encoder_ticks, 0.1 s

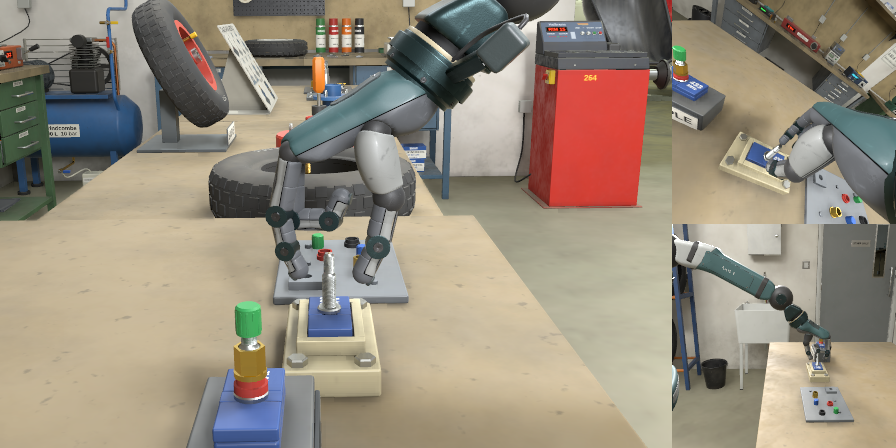R joints 18 15 104 22 14, 618 -152 71, 9 12 -99, 88 -47 3, 18, tips 15 24 124, 15 70 125, 7 43 74. Torso joints 486. Camera 787 335 240, -32 -91 -26, -94 34 -1
2247,2217,3229,2299,2202,18,15,24,124,15,70,125,7,43,74,486

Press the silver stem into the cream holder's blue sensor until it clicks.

2244,2187,3238,2281,2163,18,15,24,124,15,70,125,7,43,74,486
